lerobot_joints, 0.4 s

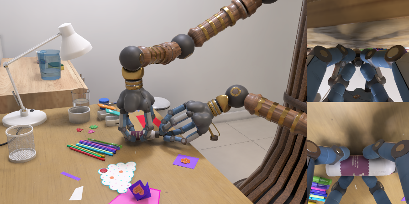R joints 17 54 -66 71 53 -99 -66, 746 -39 31, -9 3 -100, -35 93 6, 41, tips 0 -32 177, 29 -5 176, -4 28 176, -30 5 176. L joints 67 31 -117 118 -13 -56 4, 655 -2 41, 81 -29 -51, -10 78 -61, 19, tips 0 19 179, 20 0 179, 0 -20 179, -20 0 179. Torso joints 312. Camera 1096 955 547, -35 -87 -35, -93 37 3
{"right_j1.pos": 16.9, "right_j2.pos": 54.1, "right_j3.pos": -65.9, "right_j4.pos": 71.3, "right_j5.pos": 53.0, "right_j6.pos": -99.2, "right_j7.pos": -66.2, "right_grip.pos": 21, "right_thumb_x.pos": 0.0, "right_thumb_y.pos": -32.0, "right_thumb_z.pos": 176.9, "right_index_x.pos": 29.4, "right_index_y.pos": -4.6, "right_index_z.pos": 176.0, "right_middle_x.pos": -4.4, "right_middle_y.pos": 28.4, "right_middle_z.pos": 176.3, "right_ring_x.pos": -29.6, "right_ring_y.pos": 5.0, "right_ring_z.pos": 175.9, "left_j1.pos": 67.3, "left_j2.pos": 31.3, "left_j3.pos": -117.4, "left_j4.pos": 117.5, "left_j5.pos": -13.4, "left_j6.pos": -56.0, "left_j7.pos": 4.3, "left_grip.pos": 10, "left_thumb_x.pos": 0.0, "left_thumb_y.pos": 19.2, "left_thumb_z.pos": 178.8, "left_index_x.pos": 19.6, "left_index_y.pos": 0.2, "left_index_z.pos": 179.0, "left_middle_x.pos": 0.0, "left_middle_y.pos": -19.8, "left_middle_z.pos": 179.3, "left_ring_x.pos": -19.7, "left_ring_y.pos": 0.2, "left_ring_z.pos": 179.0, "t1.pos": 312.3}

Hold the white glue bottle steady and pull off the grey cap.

{"right_j1.pos": 16.9, "right_j2.pos": 54.1, "right_j3.pos": -65.9, "right_j4.pos": 71.4, "right_j5.pos": 53.0, "right_j6.pos": -99.2, "right_j7.pos": -66.2, "right_grip.pos": 13, "right_thumb_x.pos": -2.0, "right_thumb_y.pos": -11.0, "right_thumb_z.pos": 165.9, "right_index_x.pos": 3.3, "right_index_y.pos": 16.3, "right_index_z.pos": 160.0, "right_middle_x.pos": 16.3, "right_middle_y.pos": 2.4, "right_middle_z.pos": 160.3, "right_ring_x.pos": -5.7, "right_ring_y.pos": -17.0, "right_ring_z.pos": 161.0, "left_j1.pos": 67.3, "left_j2.pos": 31.3, "left_j3.pos": -117.4, "left_j4.pos": 117.5, "left_j5.pos": -13.4, "left_j6.pos": -56.0, "left_j7.pos": 4.3, "left_grip.pos": 7, "left_thumb_x.pos": 0.0, "left_thumb_y.pos": 16.8, "left_thumb_z.pos": 178.4, "left_index_x.pos": 10.8, "left_index_y.pos": 0.2, "left_index_z.pos": 178.8, "left_middle_x.pos": 0.0, "left_middle_y.pos": -16.9, "left_middle_z.pos": 178.8, "left_ring_x.pos": -10.9, "left_ring_y.pos": 0.2, "left_ring_z.pos": 178.7, "t1.pos": 312.3}
